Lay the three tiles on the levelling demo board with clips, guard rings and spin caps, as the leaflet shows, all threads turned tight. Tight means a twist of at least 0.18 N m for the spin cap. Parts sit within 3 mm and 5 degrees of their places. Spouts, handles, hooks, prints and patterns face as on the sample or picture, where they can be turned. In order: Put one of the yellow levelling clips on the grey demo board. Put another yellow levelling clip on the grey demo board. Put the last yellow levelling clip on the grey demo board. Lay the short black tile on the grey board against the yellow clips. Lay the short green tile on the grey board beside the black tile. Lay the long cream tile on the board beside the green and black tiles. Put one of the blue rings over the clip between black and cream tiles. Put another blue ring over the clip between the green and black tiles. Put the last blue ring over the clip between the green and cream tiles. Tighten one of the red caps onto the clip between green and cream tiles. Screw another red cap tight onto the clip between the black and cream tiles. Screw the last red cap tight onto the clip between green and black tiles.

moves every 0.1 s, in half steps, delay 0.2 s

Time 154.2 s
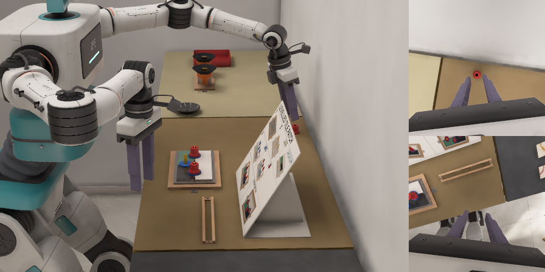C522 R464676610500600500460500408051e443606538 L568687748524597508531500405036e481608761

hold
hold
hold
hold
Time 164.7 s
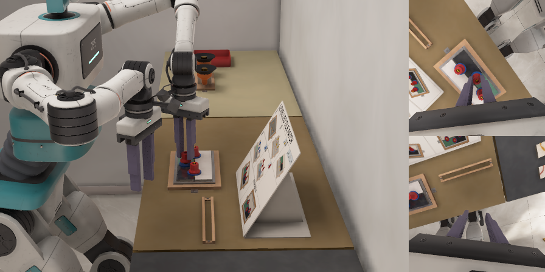C522 R464676610500600500460500408051e443606538 L487690680500600500413500548021e484589747

hold
L500500500500500500490
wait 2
L500500500500524500500
L500500500500550500500
L500500500500576500500e499500502
L500500500500596500500
L500500500500604500500
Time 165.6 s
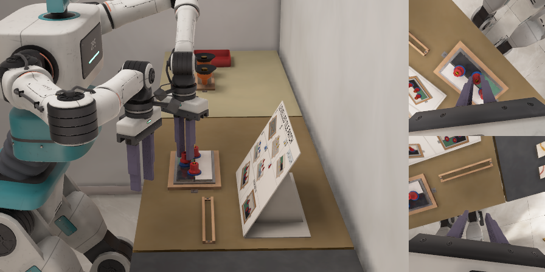C522 R464675610500600500460500408051e443606538 L487690680500600500423500564021e484589747

L500502500500604500500
L500502500500604500500e501504503
L500500500500604500500
L500500500500606500500
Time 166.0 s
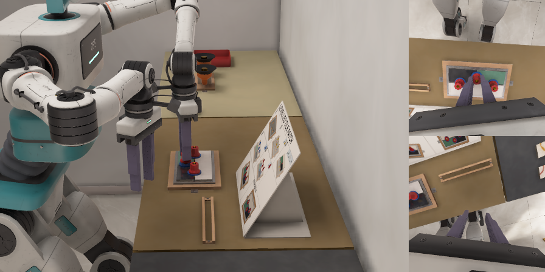C522 R464675610500600500460500408051e443606538 L487691680500600500487500599021e484591748

L500500500500606500500e500502500
L500500500500604500500
L500500500500604500500
L500500500500606500500
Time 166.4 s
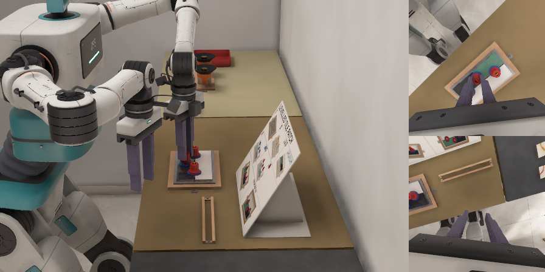C522 R464676610500600500460500408051e443606538 L487691680500600500562500579021e484591748

L500502500500606500500
L500502500502604501500e501500498
L500500500502604501500
L500500500500606500500
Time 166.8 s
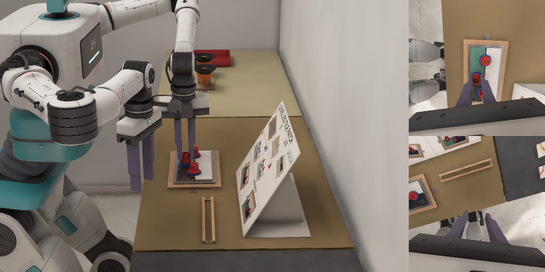C522 R464675610500600500460500408051e443606538 L487691680500600500599500511021e484593749

L500500500500606500500e500504504
L500500500500604500500
L500502500502604501500
L500500500500604500500e499500502
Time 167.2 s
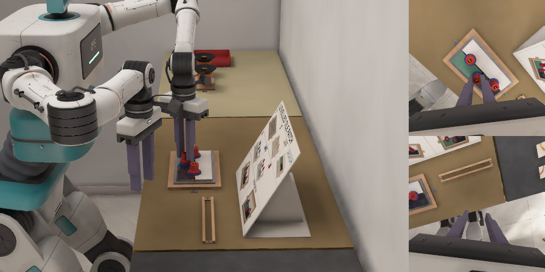C522 R464675610500600500460500408051e443606538 L487691680500600500577500437021e484594749

L500500500500606500500
L500500500500606500500
L500500500502604501500e501500496
L500502500502604501500
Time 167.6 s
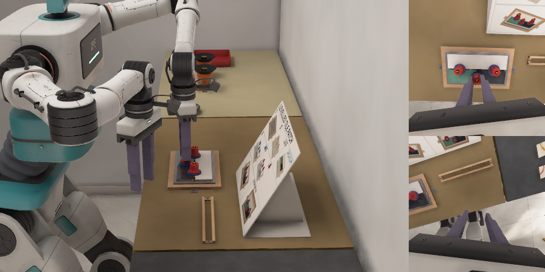C522 R464676610500600500460500408051e443606538 L487691680500600500509500400021e484594750

L500502500500606500500
L500500500500606500500
L500500500500602500500e499496502
L500500500500584500500
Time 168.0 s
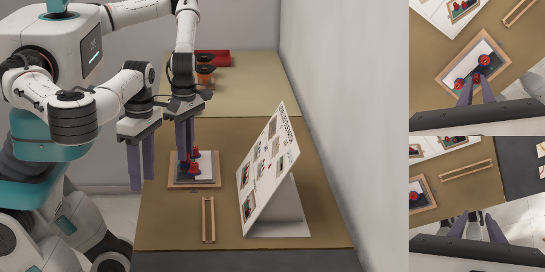C522 R464675610500600500460500408051e443606538 L487691680500600500444500417021e484595750

L500500500500564500510
L500500500500536500500
hold
hold
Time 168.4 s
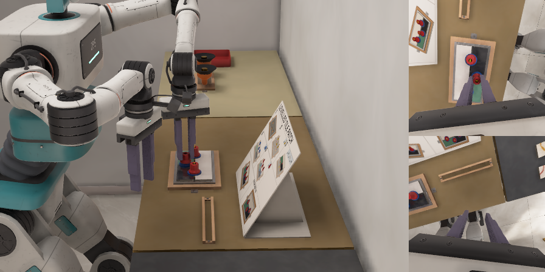C522 R464676610500600500460500408051e443606538 L487691680500600500403500477021e484595750

L500500500500496500500
L500500500500476500500
L500500500500450500500
L500500500500424500500
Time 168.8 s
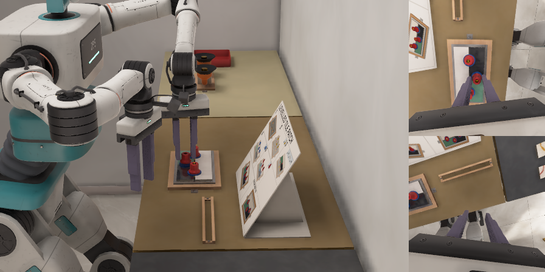C522 R464675610500600500460500408051e443606538 L487691680500600500402500481031e484595750

L500500500500408500500e500492496
L500500500500400500500
L500500500500396500500
L500500500500396500500
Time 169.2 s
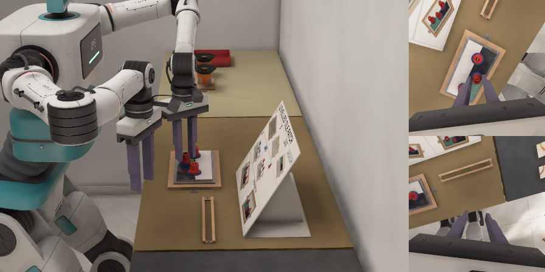C522 R464676610500600500460500408051e443606538 L487691680500600500419500442031e484595750

L500500500500398500500
L500500500500398500500e500496500
L500500500500396500500
L500500500500396500500e500492496
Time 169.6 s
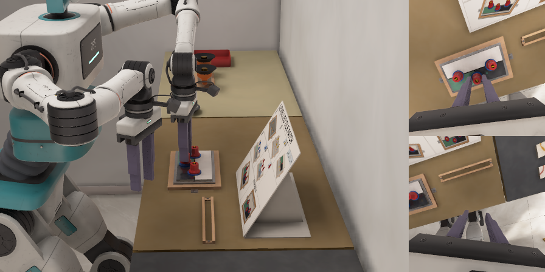C522 R464675610500600500460500408051e443606538 L487691680500600500492500400031e484595750

L500500500500398500500
L500500500500398500500
L500500500500396500500
L500500500498396499500e498492499
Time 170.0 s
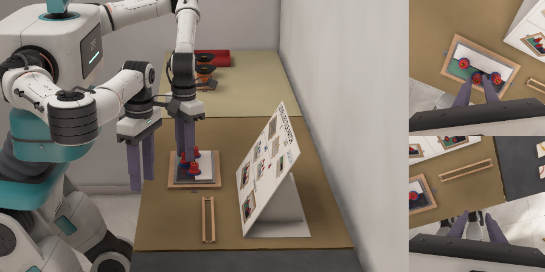C522 R464676610500600500460500408051e443606538 L487691680500600500565500424031e484593749

L500500500499398497500
L500500500500398500500
L500500500500398500500
L500500500500396500500
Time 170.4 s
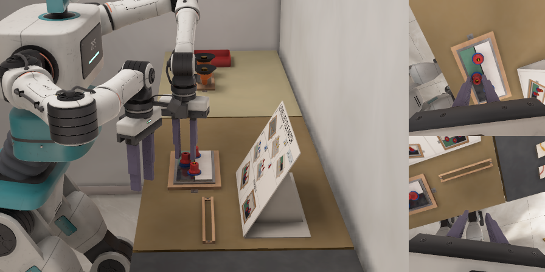C522 R464675610500600500460500408051e443606538 L487691680500600500600500491031e484592749

L500500500500396500500e500494496
L500500500500398500500
L500500500500398500500
L500500500500396500500
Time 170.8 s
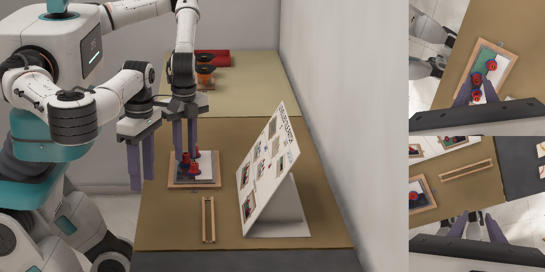C522 R464676610500600500460500408051e443606538 L487691680500600500577500564031e484592749

L500500500500396500500e500492496
L500500500500398500500
L500500500500398500500
L500500500500396500500
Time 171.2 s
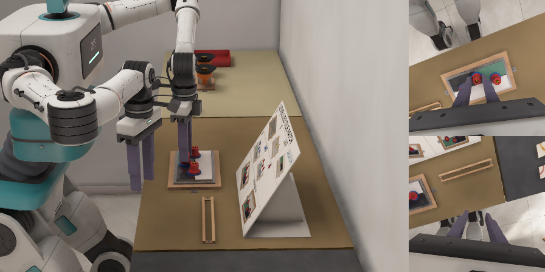C522 R464675610500600500460500408051e443606538 L487691680500600500519500598031e484591748

L500500500500400500500e499492497
L498500499500418500500
L498500499500438500500
L500500500500466500500
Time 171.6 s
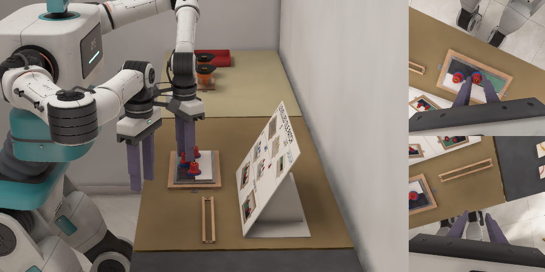C522 R464676610500600500460500408051e443606538 L487691680500600500438500578031e484590748

hold
L502500501502498501500
L500500500502500501484
L500500500
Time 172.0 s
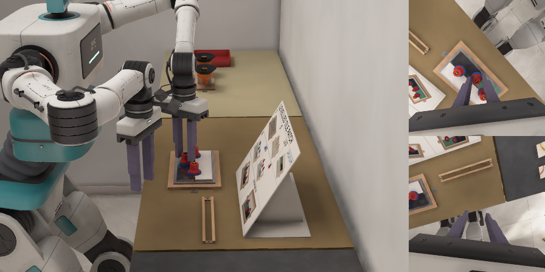C522 R464675610500600500460500408051e443606538 L487691680500600499418500557031e484590748

hold
hold
hold
hold
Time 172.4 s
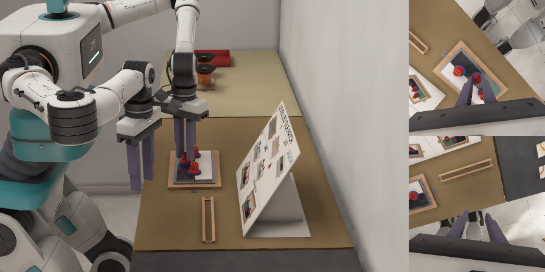C522 R464675610500600500460500408051e443606538 L487691680500600500418500557023e484590747

hold
L500500500500500500490
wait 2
L500500500500524500500
L500500500500550500500
L500500500500574500500e500500500
L500500500500594500500
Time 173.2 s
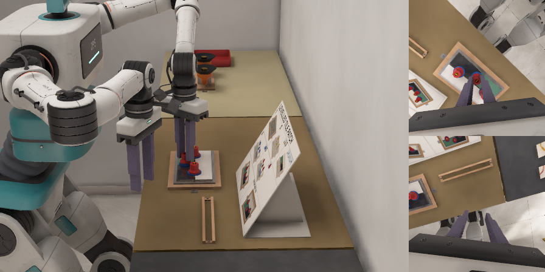C522 R464676610500600500460500408051e443606538 L487691680500600500426500567021e484590747

L500500500500602500500
L500500500498602499500
L500500500498602499500e499502504
L500500500500604500500
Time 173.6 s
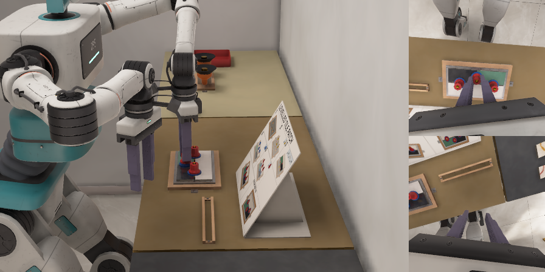C522 R464676610500600500460500408051e443606538 L487691680500600500486500599021e484591748

L500500500500604500500
L500500500500602500500
L500500500500602500500e500500500
L500500500500604500500
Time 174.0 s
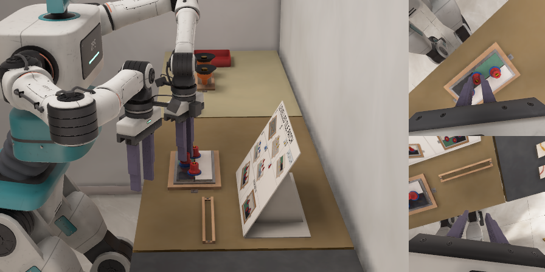C522 R464675610500600500460500408051e443606538 L487691680500600500559500580021e484592749

L500500500500604500500
L500500500500602500500
L500500500502602501500e501500496
L500500500502604501500
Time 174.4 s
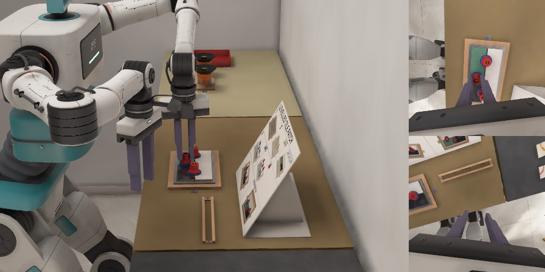C522 R464675610500600500460500408051e443606538 L487691680500600500597500525021e484593749

L500500500500604500500
L500500500499602502500
L500500500500602500500e500500500
L500500500500602500500
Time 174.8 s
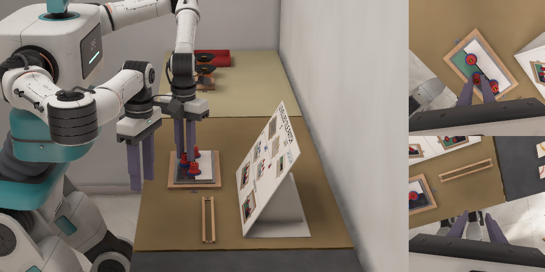C522 R464676610500600500460500408051e443606538 L487691680500600500581500441021e484594749

L500500500500604500500
L500500500500604500500
L500500500500602500500e500500500
L500500500502602501500
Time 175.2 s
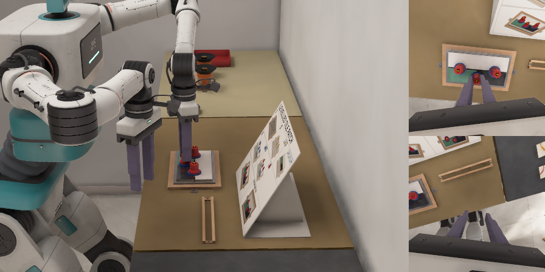C522 R464676610500600500460500408051e443606538 L487691680500600500517500401021e484595750

L500500500502604501500
L500500500500604500500e500500500
L499500502498602499500
L500500500500600500500
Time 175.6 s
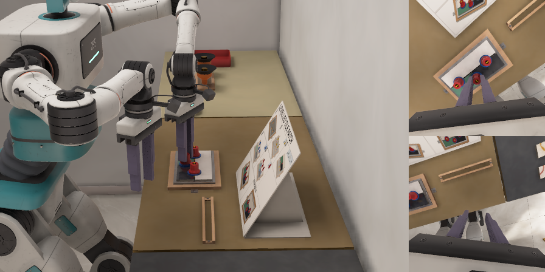C522 R464676610500600500460500408051e443606538 L487691680500600500442500418021e485595749

L500500500501584498500
L500500500501562498510
L500500500500534500500e500492496
hold
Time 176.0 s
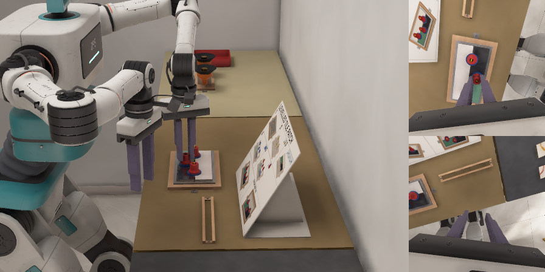C522 R464676610500600500460500408051e443606538 L487691680500600500404500472021e485596750

hold
L500500500500500500500
hold
L500500500500496500500
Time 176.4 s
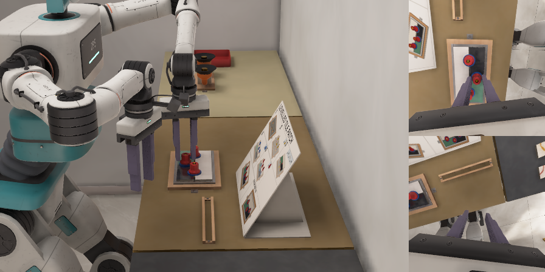C522 R464675610500600500460500408051e443606538 L487691680500600500402500482031e484595750

L500500500500476500500
L500500500500452500500
L500500500500426500500
L500500500500406500500
L500500500500398500500
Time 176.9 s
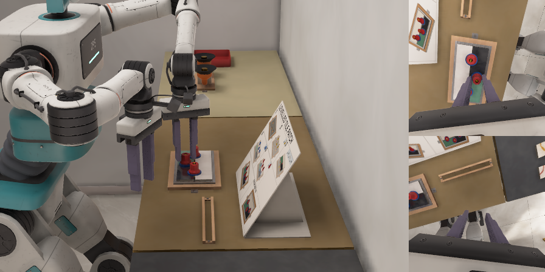C522 R464675610500600500460500408051e443606538 L487691680500600500407500464031e484595750

L500500500500398500500e500496500
L500500500500398500500
L500500500500396500500
L500500500500396500500e500494496
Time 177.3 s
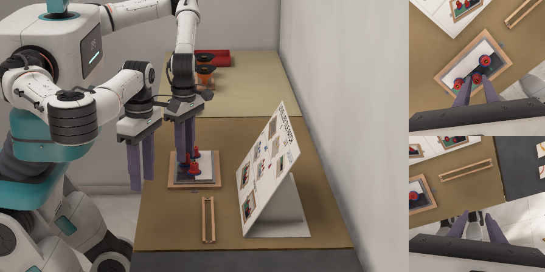C522 R464675610500600500460500408051e443606538 L487691680500600500455500411031e485595750

L500500500500398500500
L500500500500398500500
L499500502500396500500
L500500500500396500500e499494502
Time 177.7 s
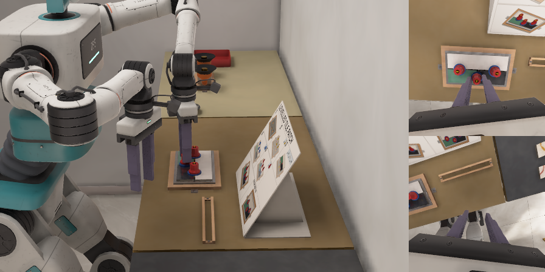C522 R464676610500600500460500408051e443606538 L487691680500600500531500405031e485594749

L500500500500398500500
L500500500500398500500
L500500500500396500500
L500500500500396500500e499492497
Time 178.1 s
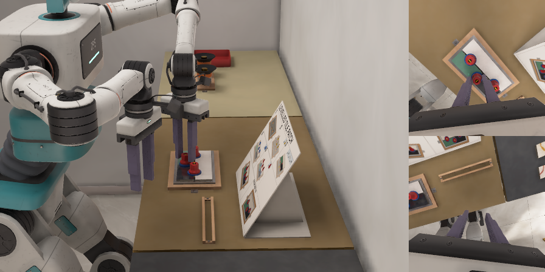C522 R464675610500600500460500408051e443606538 L487691680500600500589500454031e485594749

L500500500501398498500
L500500500501398498500
L500500500500396500500
L500500500500396500500
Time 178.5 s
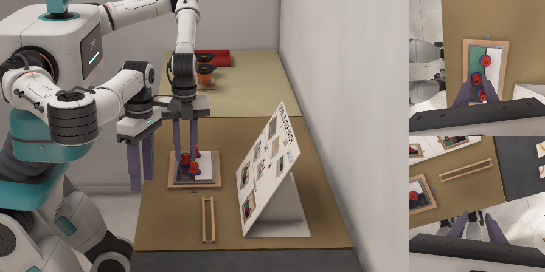C522 R464676610500600500460500408051e443606538 L487692680500600500595500530031e484593748

L500500500500398500500e500492496
L500500500500398500500
L500500500500398500500
L500500500500396500500
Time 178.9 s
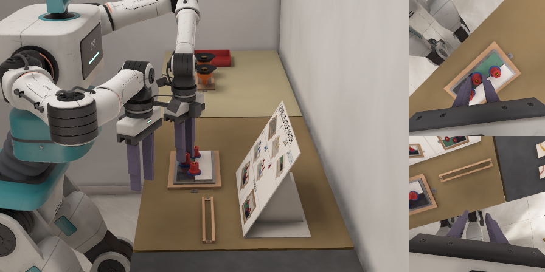C522 R464675610500600500460500408051e443606538 L487692680500600500547500588031e484592748

L500500500501396498500
L500500500501398498500e500490496
L500500500500400500500
L498500499500416500500
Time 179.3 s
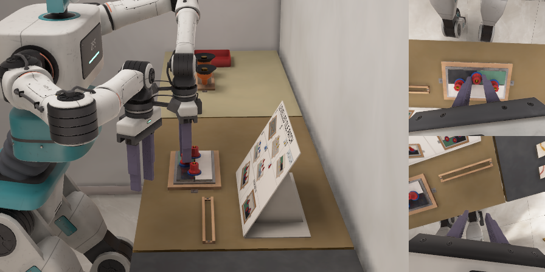C522 R464676610500600500460500408051e443606538 L487692680500600500471500596031e484592748

L498500499500438500500
L500500500500466500500
hold
hold
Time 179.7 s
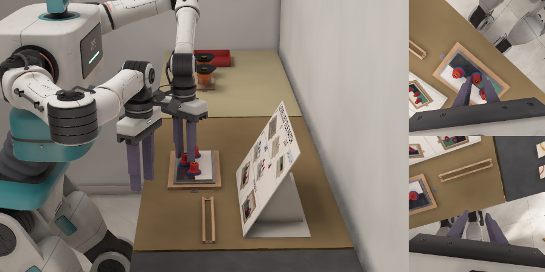C522 R464676610500600500460500408051e443606538 L487692680500600500420500560031e484591748

L500500500500500500484
hold
hold
hold
hold
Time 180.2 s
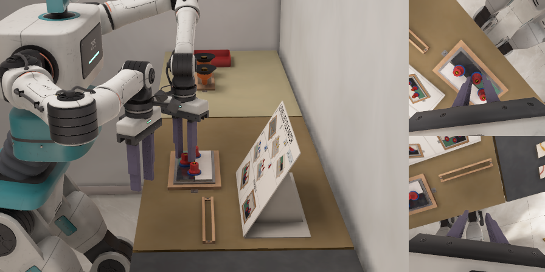C522 R464676610500600500460500408051e443606538 L487692680500600500417500556031e484591748

hold
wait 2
L500500500500524500490
L500500500500552500500e500500500
L500500500500576500500
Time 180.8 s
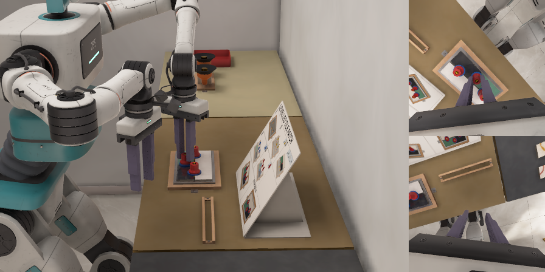C522 R464676610500600500460500408051e443606538 L487692680500600500417500556022e484591748

L500500500500594500500
L500500500500602500500e500502500
L500500500500602500500
L500500500500602500500
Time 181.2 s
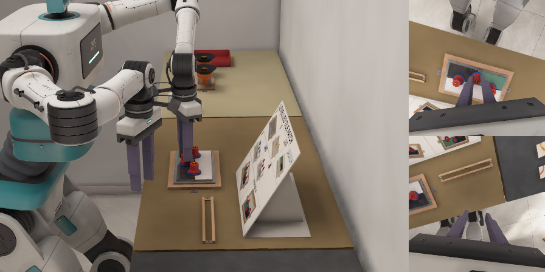C522 R464675610500600500460500408051e443606538 L487692680500600500458500591021e484592748

L500500500500604500500
L500500500500604500500e500502500
L500500500500604500500
L500500500502604501500
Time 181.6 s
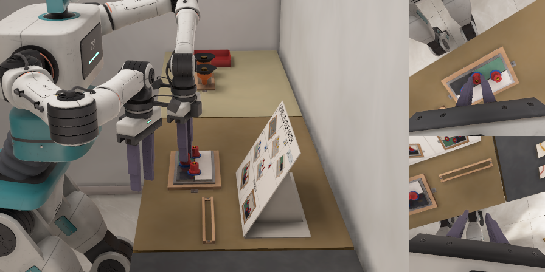C522 R464676610500600500460500408051e443606538 L487692680500600500543500590021e484593749

L499500502502604501500
L500500500500602500500e500500500
L499500502499602502500
L500500500500604500500
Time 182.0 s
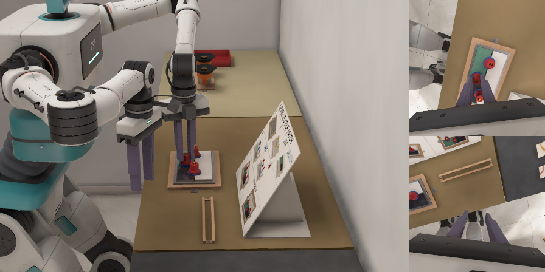C522 R464676610500600500460500408051e443606538 L487692680500600500594500534021e485593749

L500500500500604500500
L500500500502604501500e501498498
L500500500502602501500
L500500500500602500500
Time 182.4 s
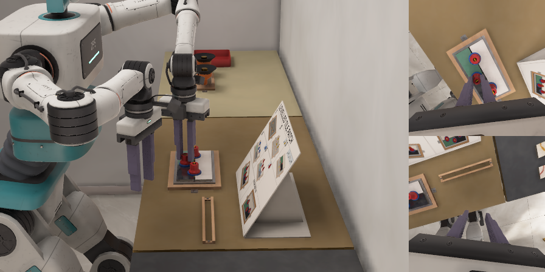C522 R464676610500600500460500408051e443606538 L487692680500600500591500458021e484594749

L499500502500604500500e499500502
L500500500500604500500
L500500500500604500500
L500500500500604500500
